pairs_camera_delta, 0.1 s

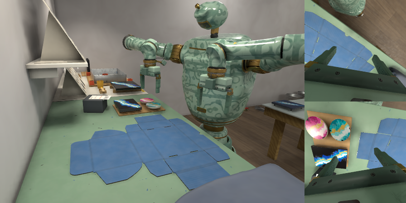R -13 -70 1022, -1 95 30, 67 23 -71, 110. L 238 19 757, -2 95 30, 67 23 -70, 110. Base. Camera 391, 2 -95 -30

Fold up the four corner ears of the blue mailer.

R: position x=+0 y=+0 z=+0 | L: position x=+0 y=+0 z=+0 | base forward=+2 left=+16 turn_left=-1.4
